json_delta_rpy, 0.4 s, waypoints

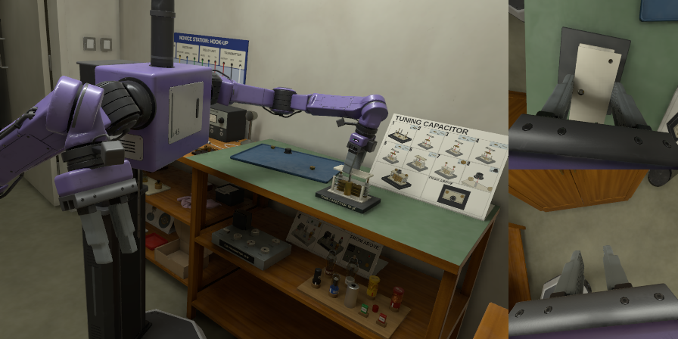R 303 -551 200, 39 -14 -91, -33 -95 1, 31. L 582 333 118, -17 6 -98, 38 92 -1, 55. Base. Camera 622 -971 511, -27 91 -32, 95 31 9

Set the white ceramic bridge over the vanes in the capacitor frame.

{"right": {"position": {"x": -0.4, "y": -0.5, "z": -0.2}, "rotation": {"roll": 0.2, "pitch": -0.1, "yaw": 0.1}}, "left": {"position": {"x": 0.0, "y": 0.0, "z": -10.0}, "rotation": {"roll": 0.6, "pitch": 0.1, "yaw": -0.2}, "grip": 0.48}, "base": {"forward": 0.2, "left": 0.0, "turn_left": 0.0}}
